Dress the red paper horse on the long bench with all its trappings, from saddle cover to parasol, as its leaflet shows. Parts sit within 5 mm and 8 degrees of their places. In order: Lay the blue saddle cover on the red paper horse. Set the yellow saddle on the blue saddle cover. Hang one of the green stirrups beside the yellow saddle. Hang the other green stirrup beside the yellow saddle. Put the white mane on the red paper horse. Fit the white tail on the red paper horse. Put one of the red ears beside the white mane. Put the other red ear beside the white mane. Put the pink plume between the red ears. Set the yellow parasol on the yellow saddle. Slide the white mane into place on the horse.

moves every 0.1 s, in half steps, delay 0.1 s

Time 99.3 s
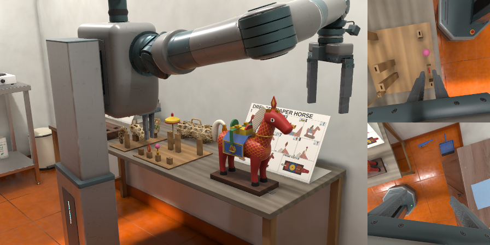C516 R599567525500600500533500406128e546511459 L448650730499600500428499431022e377538743

hold
hold
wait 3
L500500498
hold
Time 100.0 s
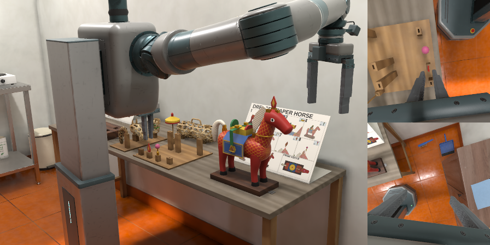C516 R599567525500600500533500406128e546511459 L447651730499600500428499431022e377538743

hold
hold
L498506500500500498500
L498516498
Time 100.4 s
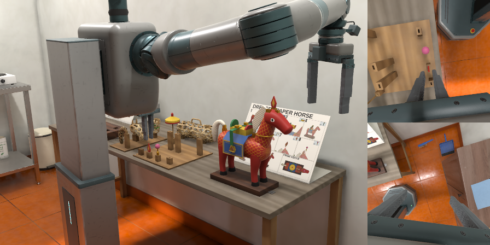C516 R599567525500600500533500406128e546511459 L447651730499600500428499431022e377538743

L498532498
L498546498500500498500
L498554500
L498554502
